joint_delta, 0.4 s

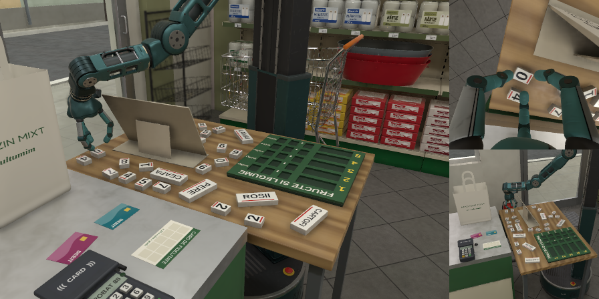R joints -3 38 45 -40 -82 -103, 556 -49 50, -16 -3 -99, -30 95 2, 43, tips 0 -30 153, 26 15 153, -26 15 153. Torso joints 811. Base. Camera 777 1031 500, -49 -76 -42, -84 54 0

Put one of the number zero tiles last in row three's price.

R498481517497522494501t500499500i500500500m500500500 B500500500
